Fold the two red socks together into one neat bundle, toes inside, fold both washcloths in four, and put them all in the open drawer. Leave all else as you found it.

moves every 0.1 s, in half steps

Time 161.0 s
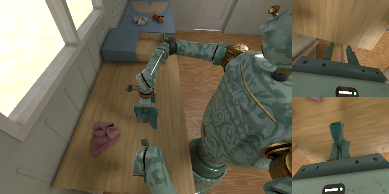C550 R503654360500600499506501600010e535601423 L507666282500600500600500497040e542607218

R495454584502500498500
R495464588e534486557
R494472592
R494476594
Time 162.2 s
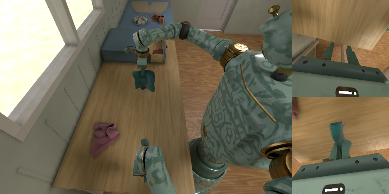C550 R499638412501600500507500600010e557593452 L507666282500600500600500497040e542607218

hold
hold
R500500498
hold
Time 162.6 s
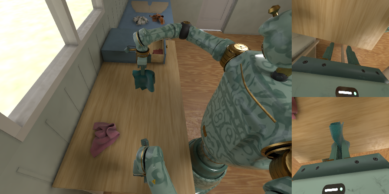C550 R499638412501600500506500600010e558593452 L507666282500600500600500497040e542607218

R500500500
hold
hold
hold
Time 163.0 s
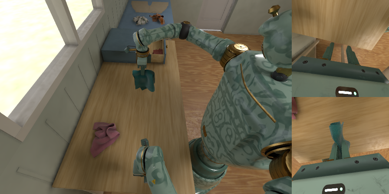C550 R499638412501600500507500600010e558593452 L507666282500600500600500497040e542607218

hold
hold
hold
B500497500
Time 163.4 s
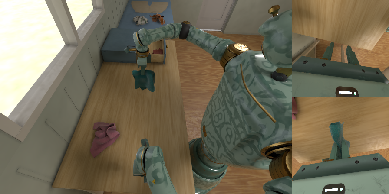C550 R499638412501600500507500600010e558593452 L507666282500600500600500497040e542607218

B500492500
B500487500
B500483500
B500479500
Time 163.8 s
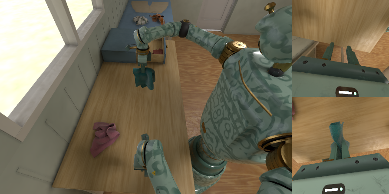C550 R499638418501600500507500600010e558593457 L507666288500600500600500497040e542607223

B500475500
B500471500
B500467499
B500463499
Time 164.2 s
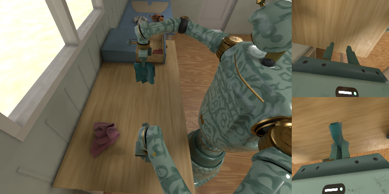C550 R500638429501600500507500600010e559593469 L508666299500600500600500497040e543607235

B500459500
B501455500
B501452500
B500450499
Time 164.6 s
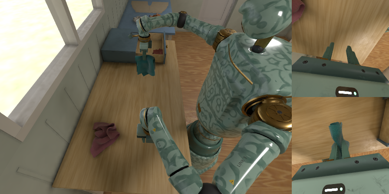C550 R501638451501600500507500600010e559593488 L509666321500600500600500497040e543607255

B500447499
B500445500
B500443500
B500441499
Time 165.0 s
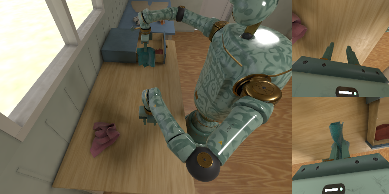C550 R502638475501600500507500600010e561593512 L510666345500600500600500497040e545607278

B501439499
B501438500
B500437500
B500437499
